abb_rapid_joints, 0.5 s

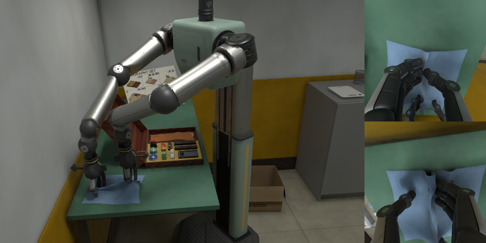R joints 72 -4 -126 36 -56 15 -98, 609 -83 19, -2 -3 -100, -54 -84 3, 40, tips 0 -29 145, 23 28 147, 0 28 147, -23 28 147. L joints 73 3 -111 73 -65 -10 40, 476 -18 53, -1 0 -100, 53 85 0, 0, tips 0 4 144, 23 -14 147, 0 -10 149, -23 -14 147. Torso joints 889. Base. Camera 881 1069 858, -49 -76 -42, -83 55 -4
T_ROB_R: MoveAbsJ [72.3,-3.6,-126.4,35.8,-55.7,15.3,-97.5], vmax, fine, tool0;
T_ROB_R: g_MoveTo 39.9;
T_ROB_R: Set_thumb [0.0,-29.5,145.1];
T_ROB_R: Set_index [23.0,27.7,146.6];
T_ROB_R: Set_middle [0.0,28.1,147.0];
T_ROB_R: Set_ring [-23.0,27.6,147.0];
T_ROB_L: MoveAbsJ [72.7,2.7,-111.0,73.5,-64.7,-10.4,39.9], vmax, fine, tool0;
T_ROB_L: g_MoveTo 0.0;
T_ROB_L: Set_thumb [0.0,4.4,143.9];
T_ROB_L: Set_index [23.0,-14.4,146.6];
T_ROB_L: Set_middle [0.0,-10.2,149.0];
T_ROB_L: Set_ring [-23.0,-14.4,146.7];
Set_torso [888.7];
Set_base [0.0,0.0,0.0];

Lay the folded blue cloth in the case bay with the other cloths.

T_ROB_R: MoveAbsJ [74.0,2.4,-123.2,45.7,-54.0,10.1,-95.9], vmax, fine, tool0;
T_ROB_R: g_MoveTo 40.5;
T_ROB_R: Set_thumb [0.0,-30.1,145.3];
T_ROB_R: Set_index [23.0,27.9,146.6];
T_ROB_R: Set_middle [0.0,28.2,146.9];
T_ROB_R: Set_ring [-23.0,27.8,146.9];
T_ROB_L: Set_thumb [0.0,-13.8,132.9];
T_ROB_L: Set_index [23.0,-14.8,146.7];
T_ROB_L: Set_middle [0.0,9.4,141.0];
T_ROB_L: Set_ring [-23.0,-15.0,147.0];
